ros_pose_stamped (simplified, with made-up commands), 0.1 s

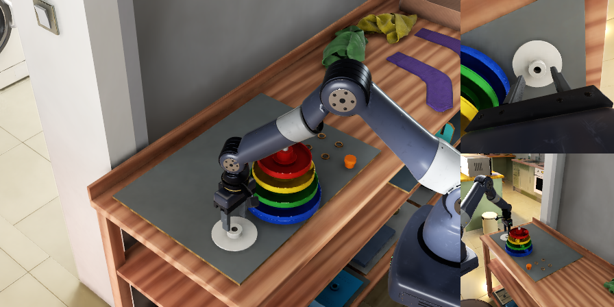R 586 106 67, 1 0 -100, 26 97 0, 55. Base. Camera 63 1135 1280, 35 -67 -65, -89 -46 0
pose: {position: {x: 0.5865, y: 0.1058, z: 0.0670}, orientation: {x: 0.131, y: 0.991, z: -0.001, w: 0.004}}
gripper: {position: 0.0552}
base: {forward: 0.0000, left: 0.0000, turn_left: 0.000}

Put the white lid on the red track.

pose: {position: {x: 0.5869, y: 0.1050, z: 0.0581}, orientation: {x: 0.131, y: 0.991, z: -0.001, w: 0.004}}
